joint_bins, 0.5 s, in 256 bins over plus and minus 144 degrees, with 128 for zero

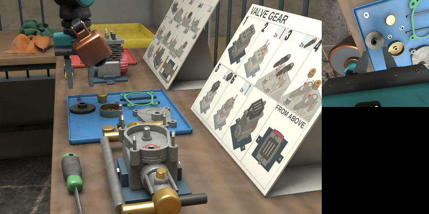R joints -50 -7 113 -1 74 138, 393 387 82, 0 -1 -100, 100 3 0, 38. Camera 395 -604 373, 18 92 -35, 98 -20 0

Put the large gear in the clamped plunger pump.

128 128 128 128 128 128 88
